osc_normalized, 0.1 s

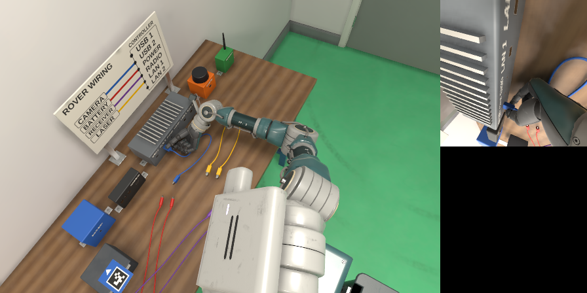R 580 -230 865, 47 88 -6, 1 -7 -100, 2, tips 17 34 125, 16 57 126, 6 45 63, -10 43 56, -22 42 51. Base. Camera 66 54 1804, 32 -35 -88, -85 -52 -11

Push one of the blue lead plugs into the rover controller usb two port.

[0.000, 0.000, 0.000, 0.000, 0.000, 0.000, 0.88, -0.001, -0.016, -0.003, -0.003, 0.019, -0.003, 0.000, 0.000, 0.007, 0.000, 0.000, 0.000, 0.000, 0.000, 0.000, 0.000, 0.000, 0.000]
